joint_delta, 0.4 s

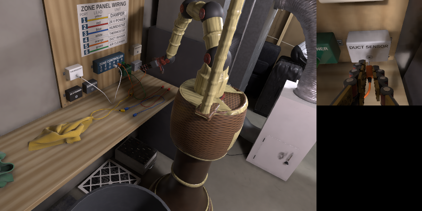R joints 37 40 46 75 -47 -41 16, 693 -331 956, 81 -2 -58, -2 -100 0, 13. Torso joints 424. Base. Camera -228 1006 1738, 39 -72 -58, -83 -55 12

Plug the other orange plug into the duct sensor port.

R492512489486500510511487
